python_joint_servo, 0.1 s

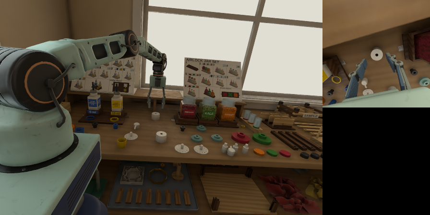R joints 17 73 -14 32 14 76 -25, 682 -250 955, -1 0 -100, 0 -100 0, 69. Torso joints 444. Base. Camera -259 -239 1289, 94 -5 -35, -2 -100 8
arm.servo_j([0.296, 1.276, -0.246, 0.565, 0.237, 1.326, -0.434])
arm.gripper.move(0.069)
torso.move(0.444)
base.move(0.000, 0.000, 0.000)

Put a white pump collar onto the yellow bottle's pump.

arm.servo_j([0.300, 1.293, -0.247, 0.550, 0.237, 1.325, -0.425])
